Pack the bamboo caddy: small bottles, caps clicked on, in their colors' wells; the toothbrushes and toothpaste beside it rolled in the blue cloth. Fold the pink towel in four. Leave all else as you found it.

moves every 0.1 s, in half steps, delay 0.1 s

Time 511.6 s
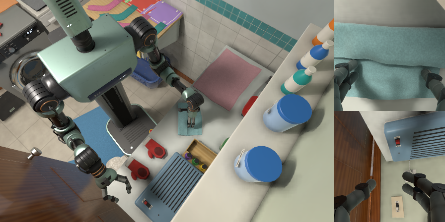C568 R450731243549564442576500565045t500468645i512531646m488530646e373740318 L538786354500600499503501600109t500564645i512438647m488438647e490740417

L499508502
L499508502
L499508502
L499506502
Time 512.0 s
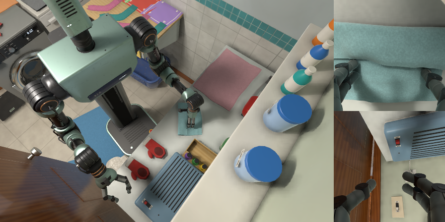C568 R450731243549564442576500565045t500468645i512531646m488530646e373740318 L538788354500600499503501600109t500564645i512438647m488438647e490740417

L499504502
L499498502
Li500499500
hold
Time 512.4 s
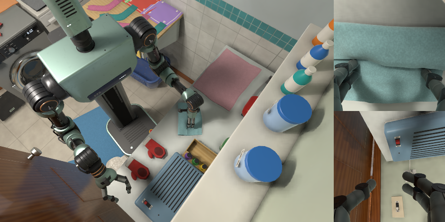C568 R450731243549564442576500565045t500468645i512531646m488530646e373740318 L538788354500600499503501600109t500564645i512438647m488438647e490740417

hold
Lt500499501
hold
L499500502500498500500
L499502502500492500500t500499500
L499502502500486500500
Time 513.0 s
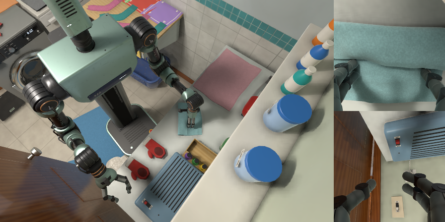C568 R450731243549564442576500565045t500468645i512531646m488530646e373740318 L538788354500600499501501600110t500564646i512437647m488437647e490740417

L500502503498482499500
L500502506498478499500t500499500
L500502506500474500500
L500502506499474502500
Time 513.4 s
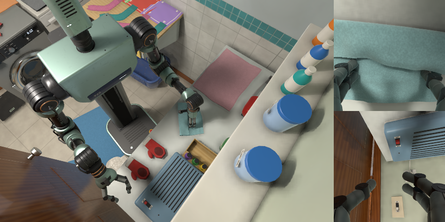C568 R450731243549564442576500565045t500468645i512531646m488530646e373740318 L538788354501600499488501599109t500564645i512437647m488437647e490740417

L499502504499474502500
L498502506500474500500i500501500
L498502506500474500500
L500502506498472499500
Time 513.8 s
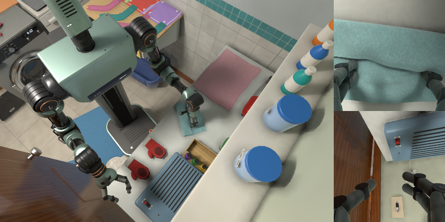C568 R450731243549564442576500565045t500468645i512531646m488530646e373740318 L538789355500600499469501595109t500564645i512437647m488437647e490740418

L500502506498472499500
L499502507500474500500
L498502506499474502500
L498504506499474502500
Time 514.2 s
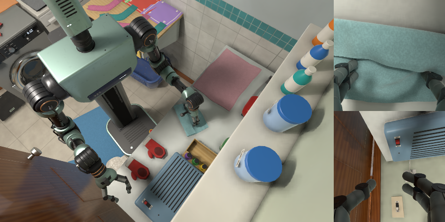C568 R450731243549564442576500565045t500468645i512531646m488530646e373740318 L539788356501600499452501588109t500564645i512438647m488437647e490739419

L498502506500474500500i500499500
L499502507500472500500
L499504507498472499500
L499504507498474499500
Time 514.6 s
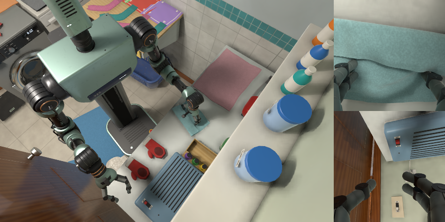C568 R450731243549564442576500565045t500468645i512531646m488530646e373740318 L539789357501600499436501577109t500564645i512437647m488437647e491739420

L498502506500474500500
L498502506500474500500
L498502506498472499500
L498502509498472499500
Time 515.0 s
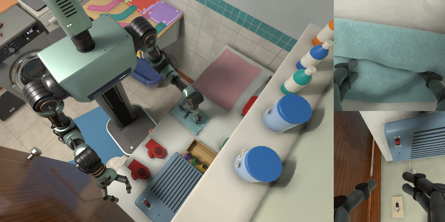C568 R450731243549564442576500565045t500468645i512531646m488530646e373740318 L539789358501600499423501564109t500564645i512437647m488437647e491739421

L498502509500474500500
L498504506500474500500
L498502506498474499500m500501500
L498502506498472499500
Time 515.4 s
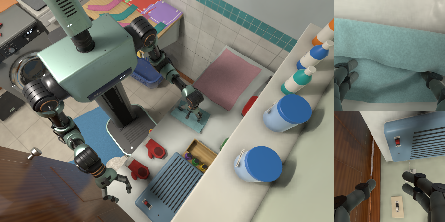C568 R450731243549564442576500565045t500468645i512531646m488530646e373740318 L539789359501600500412501548109t500564645i512437647m488437647e491739422

L498504506500472500500
L496502507500474500500
L496502507498474499500
L496504507498474499500
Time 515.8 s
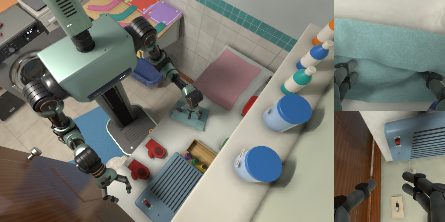C568 R450731243549564442576500565045t500468645i512531646m488530646e373740318 L538789360501600500405501530109t500564645i512437647m488437647e491738424

L498502509500474500500
L499502507500472500500t500500501
L498504506498472499500
L496502507498474499500
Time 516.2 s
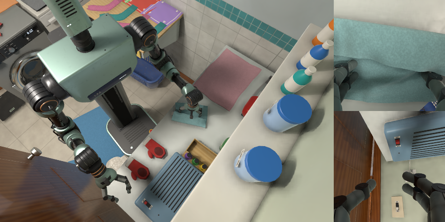C568 R450731243549564442576500565045t500468645i512531646m488530646e373740318 L538789361501600500401501512110t500564646i512437647m488437647e491738425

L496502507500474500500
L496504507501472498500
L496502507501472498500t500499500
L496502507500474500500
